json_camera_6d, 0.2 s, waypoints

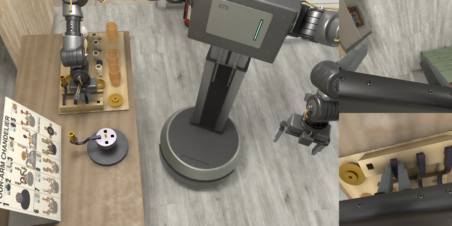R -371 -65 1548, -7 53 85, -99 7 -12, 11. L 387 96 1061, -6 53 85, 94 32 -13, 110. Base. Camera 1369, 6 -53 -85
{"right": {"position": [-0.371, -0.065, 1.548], "rotation": [0.121, 0.847, -0.518, -0.990, 0.068, -0.120], "gripper": 0.011}, "left": {"position": [0.387, 0.096, 1.061], "rotation": [0.339, -0.787, 0.516, 0.938, 0.321, -0.129], "gripper": 0.110}, "base": [0.000, 0.000, 0.000]}

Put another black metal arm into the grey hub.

{"right": {"position": [-0.370, -0.072, 1.537], "rotation": [0.122, 0.847, -0.517, -0.990, 0.070, -0.119], "gripper": 0.000}, "left": {"position": [0.387, 0.096, 1.061], "rotation": [0.340, -0.787, 0.515, 0.938, 0.321, -0.129], "gripper": 0.110}, "base": [0.000, 0.000, 0.000]}
